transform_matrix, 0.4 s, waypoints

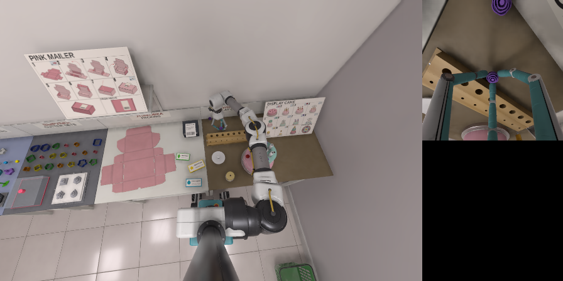R 653 -98 32, -14 -16 -98, 31 -94 11, 24, tips 0 -19 199, 16 9 200, -16 9 200. Base. Camera 50 -7 1112, 42 -1 -91, -3 -100 0
matrix: 0.940 0.312 -0.139 0.653 0.290 -0.944 -0.157 -0.098 -0.180 0.107 -0.978 0.032; gripper: 0.024; thumb: 0.000 -0.019 0.199; index: 0.016 0.009 0.200; middle: -0.016 0.009 0.200
base: 0.000 0.000 0.000

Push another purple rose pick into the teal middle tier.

matrix: 0.940 0.312 -0.139 0.653 0.290 -0.944 -0.157 -0.098 -0.180 0.107 -0.978 0.037; gripper: 0.005; thumb: 0.000 -0.002 0.193; index: -0.005 -0.003 0.190; middle: 0.006 -0.003 0.191
